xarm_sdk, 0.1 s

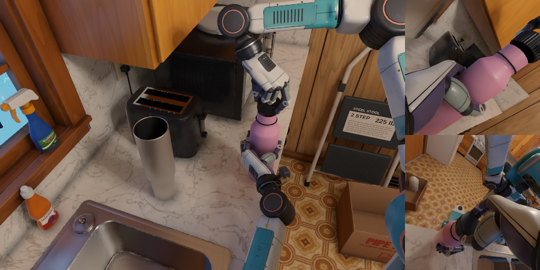R 380 -347 338, 0 0 -100, -95 30 0, 49, tips 19 13 123, 25 78 123, 6 76 123, -8 29 64, -17 31 56. L 381 -363 190, -12 -99 0, -99 12 0, 67, tips 15 -7 123, 21 -95 122, 3 -84 123, -13 -87 119, -28 -96 101. Camera 306 257 809, 29 -65 -70, -93 -36 -4
right.set_servo_cartesian([379.9, -347.3, 338.2, 180.0, -0.2, -107.5])
right.set_gripper_position(450)
right.move_thumb(18.6, 12.5, 123.1)
right.move_index(24.6, 77.5, 123.3)
right.move_middle(6.1, 76.1, 123.2)
right.move_ring(-7.8, 29.0, 64.0)
right.move_little(-16.7, 30.9, 56.2)
left.set_servo_cartesian([380.6, -362.5, 189.7, -9.6, -89.8, 92.5])
left.set_gripper_position(615)
left.move_thumb(15.3, -7.2, 122.7)
left.move_index(20.6, -94.7, 121.5)
left.move_middle(3.2, -84.4, 122.8)
left.move_ring(-12.7, -87.1, 119.2)
left.move_little(-28.4, -95.9, 101.4)

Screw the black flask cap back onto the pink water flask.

right.set_servo_cartesian([379.5, -347.3, 338.4, 180.0, -0.2, -107.5])
right.set_gripper_position(312)
right.move_thumb(19.9, 49.6, 110.1)
right.move_index(21.4, 55.2, 119.1)
right.move_middle(5.5, 54.7, 116.1)
right.move_ring(-8.1, 29.3, 62.4)
right.move_little(-16.1, 30.9, 57.1)
left.set_servo_cartesian([380.3, -362.5, 190.2, -22.0, -89.9, 104.8])
left.set_gripper_position(477)
left.move_thumb(19.5, -59.4, 104.0)
left.move_index(20.5, -71.9, 123.6)
left.move_middle(4.2, -67.3, 120.3)
left.move_ring(-11.8, -79.4, 119.2)
left.move_little(-28.3, -94.7, 102.0)
